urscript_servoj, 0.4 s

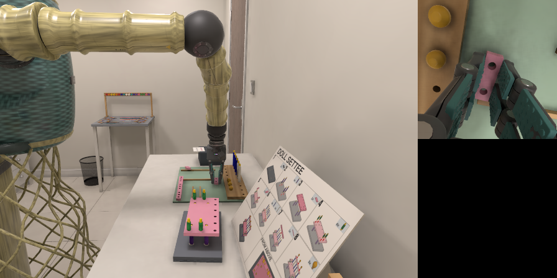R joints 94 13 47 89 -85 -48 0, 726 21 35, 0 0 -100, -96 29 0, 17. Torso joints 826. Base. Camera 412 -1042 493, 25 94 -25, 97 -25 0
servoj([1.6383, 0.2285, 0.8246, 1.5619, -1.4794, -0.8412, -0.0063])
rq_move(215)
set_torso([0.826])
set_base([0.000, 0.000, 0.0000])

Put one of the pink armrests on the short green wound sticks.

servoj([1.7158, 0.3390, 0.7986, 1.6797, -1.4885, -0.8432, 0.1887])
rq_move(255)
set_base([0.000, 0.000, 0.0002])
